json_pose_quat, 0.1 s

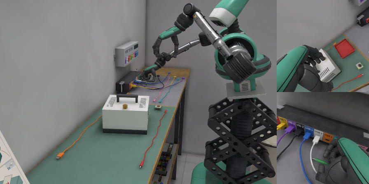R 579 -193 14, -2 46 -89, 100 5 0, 9, tips 17 30 106, 18 64 107, 6 43 74, -10 40 66, -21 39 60. L 373 331 307, 0 0 -100, -100 0 0, 61, tips 15 -9 125, 21 -85 126, 4 -85 125, -12 -86 122, -27 -87 110. Base. Camera 169 1622 538, 24 -92 -30, -97 -26 1
{"right": {"position": [0.579, -0.193, 0.014], "rotation": [0.170, -0.669, -0.705, -0.164], "gripper": 0.009, "thumb": [0.017, 0.030, 0.106], "index": [0.018, 0.064, 0.107], "middle": [0.006, 0.043, 0.074], "ring": [-0.010, 0.040, 0.066], "little": [-0.021, 0.039, 0.060]}, "left": {"position": [0.373, 0.331, 0.307], "rotation": [0.000, 0.707, -0.707, 0.000], "gripper": 0.061, "thumb": [0.015, -0.009, 0.125], "index": [0.021, -0.085, 0.126], "middle": [0.004, -0.085, 0.125], "ring": [-0.012, -0.086, 0.122], "little": [-0.027, -0.087, 0.110]}, "base": [0.000, 0.000, 0.000]}

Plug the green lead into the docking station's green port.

{"right": {"position": [0.582, -0.191, 0.002], "rotation": [0.169, -0.669, -0.704, -0.164], "thumb": [0.018, 0.029, 0.106], "index": [0.018, 0.064, 0.108], "middle": [0.006, 0.043, 0.075], "ring": [-0.010, 0.040, 0.067]}, "left": {"position": [0.373, 0.332, 0.308], "index": [0.021, -0.084, 0.126], "middle": [0.004, -0.084, 0.125]}}
